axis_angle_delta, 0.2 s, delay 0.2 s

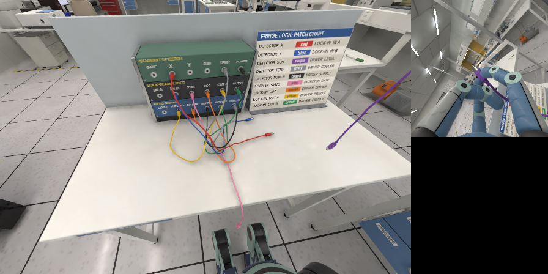R 310 -195 1495, 58 -81 8, 5 -6 -100, 19, tips 0 28 102, 11 5 145, -12 5 145. Base. Head -9 49. Camera 96 198 1276, 65 -10 -75, -15 -99 0

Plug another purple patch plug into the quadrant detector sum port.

position: 0.2 0.7 -7.0; rotation: 0.75 0.62 0.21 14.4; gripper: 0.4; thumb: 0.0 0.0 0.0; index: -1.4 -0.1 -0.7; middle: 1.4 -0.2 -0.7
base: 0.0 0.0 0.0
head: -0.2 0.0
